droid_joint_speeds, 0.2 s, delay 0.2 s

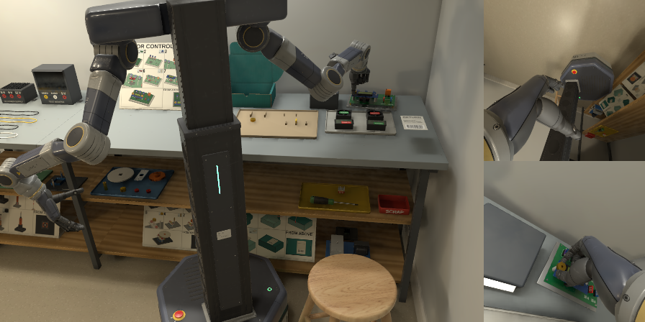R joints -77 -54 120 60 58 -58 -21, 296 -728 865, 2 0 -100, 80 -60 2, 8, tips 16 30 125, 16 62 126, 6 45 70, -10 41 63, -22 40 57. L joints -36 -52 76 69 67 -100 56, 25 425 748, 26 -89 -38, 48 -23 85, 96, tips 15 12 123, 21 -106 124, 4 -106 125, -13 -107 122, -28 -104 102. Torso joints 600. Base. Camera -1228 220 1545, 83 -24 -50, -30 -95 -6

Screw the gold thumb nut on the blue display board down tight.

[0.00, 0.00, 0.00, 0.00, 0.00, 0.00, 0.00, 0.87, -0.057, 0.010, 0.000, 0.047, -0.012, 0.000, 0.000, 0.000, 0.000, 0.000, 0.000, 0.000, 0.000, 0.000, 0.000, 0.00, 0.00, 0.00, 0.00, 0.00, 0.00, 0.00, 0.00, 0.000, 0.000, 0.000, 0.000, 0.000, 0.000, 0.000, 0.000, 0.000, 0.000, 0.000, 0.000, 0.000, 0.000, 0.000, 0.000, 0.000, 0.000, 0.00]
